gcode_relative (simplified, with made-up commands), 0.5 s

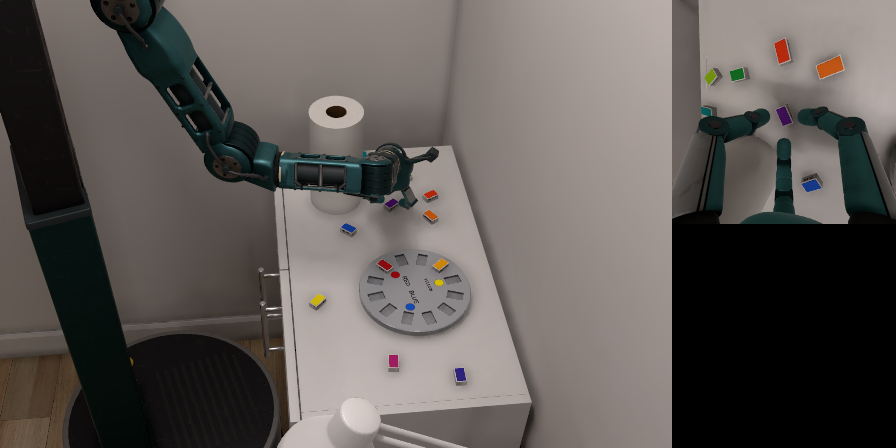R 535 -70 55, 28 32 -90, -55 -72 -43, 38, tips 0 -28 152, 24 14 152, -24 14 152. Base. Camera -79 -1288 1255, 27 67 -69, 93 -37 0

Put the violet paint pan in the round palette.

G91 G1 X1.5 Y7.6 Z-7.1 A1.4 B0.0 C0.3 S38.8
